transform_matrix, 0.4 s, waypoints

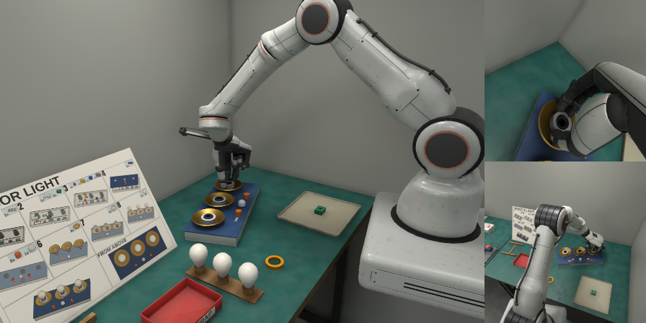R 676 -238 64, 0 0 -100, 7 -100 0, 33, tips 21 38 177, 34 91 178, 8 92 178, -14 59 81, -31 59 73. Base. Camera 151 775 594, 39 -84 -37, -91 -41 -1
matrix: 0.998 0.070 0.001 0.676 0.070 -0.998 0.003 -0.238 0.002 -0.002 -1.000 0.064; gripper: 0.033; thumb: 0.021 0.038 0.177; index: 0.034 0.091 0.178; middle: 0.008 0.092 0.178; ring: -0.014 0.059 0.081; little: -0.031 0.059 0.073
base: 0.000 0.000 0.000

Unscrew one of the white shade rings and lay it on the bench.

matrix: 0.694 0.720 0.004 0.675 0.720 -0.694 0.001 -0.238 0.003 0.002 -1.000 0.063; gripper: 0.018; thumb: 0.021 0.050 0.173; index: 0.033 0.086 0.176; middle: 0.008 0.086 0.176; ring: -0.015 0.061 0.079; little: -0.030 0.058 0.073
base: 0.000 0.001 0.000
